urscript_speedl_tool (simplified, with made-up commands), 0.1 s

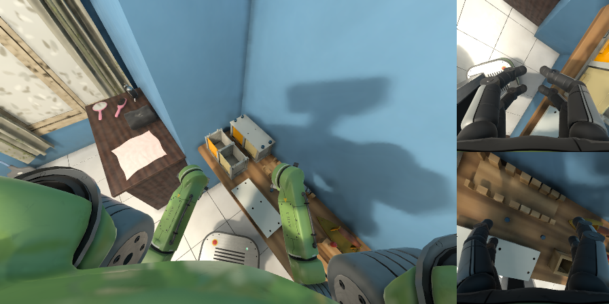R 274 664 237, 37 91 19, 84 -24 -49, 126, tips 18 -74 147, 18 74 147, -18 74 147, -18 -74 147. L -137 709 260, -9 97 24, 43 -18 89, 20, tips 19 18 147, 18 -18 147, -18 -18 147, -18 18 146. Base. Camera 1647, 0 84 55, 100 0 0

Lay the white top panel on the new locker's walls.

right: speedl(in_tool([-0.046, -0.047, 0.012, 0.15, -0.06, -0.48]), a=5)
right: rq_move(0)
right: set_thumb([0.000, 0.000, 0.000])
right: set_index([0.000, 0.000, 0.000])
right: set_middle([0.000, 0.000, 0.000])
right: set_ring([0.000, 0.000, 0.000])
left: speedl(in_tool([0.000, 0.000, 0.000, 0.00, 0.00, 0.00]), a=5)
left: rq_move(213)
left: set_thumb([0.000, 0.000, 0.000])
left: set_index([0.000, 0.000, 0.000])
left: set_middle([0.000, 0.000, 0.000])
left: set_ring([0.000, 0.000, 0.000])
set_base([0.000, 0.000, 0.00])
